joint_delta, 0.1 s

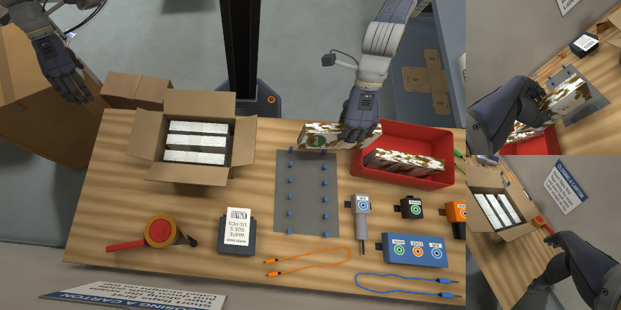R joints 88 68 -52 100 86 -95 -22, 404 -416 326, 0 0 -100, 90 43 0, 96, tips 15 -12 123, 21 106 124, 4 106 125, -13 107 122, -28 104 102. L joints 74 75 -77 107 62 -73 26, 498 312 262, 0 0 -100, -100 6 0, 26, tips 16 -27 124, 21 -69 125, 4 -67 126, -12 -67 122, -28 -66 110. Torso joints 643. Base. Camera 811 64 926, -32 -7 -94, -6 100 -5

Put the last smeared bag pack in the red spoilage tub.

R499502501499501499501500 L558507527458570507382485t500487496i500506499m500506498r500503499l500500500 T499 B500500500
